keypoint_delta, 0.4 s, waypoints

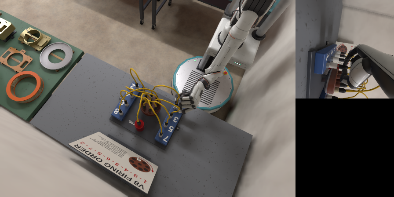R 152 1008 363, -91 39 -10, 2 -20 -98, 0, tips 23 52 153, 29 82 157, 9 64 89, -14 61 80, -31 59 72. Base. Camera 1129, -1 93 37, 100 1 0

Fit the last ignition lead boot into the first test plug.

R500507503500498498500498498t503514494i501484491m500500500r500500500l501499501 B500500500
